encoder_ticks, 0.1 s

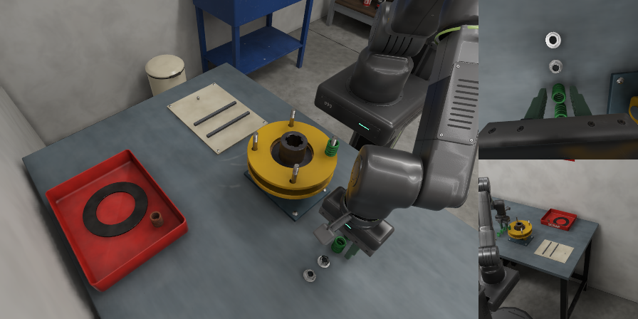R joints -34 49 84 0 47 35, 533 236 26, 0 -1 -100, -1 -100 1, 39. Torso joints 493. Base. Camera 843 299 581, -41 -49 -77, -76 65 -1
1665,2609,2998,2044,2587,2441,39,493,0,0,2048

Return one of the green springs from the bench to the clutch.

1665,2615,3002,2044,2576,2441,39,493,0,0,2048
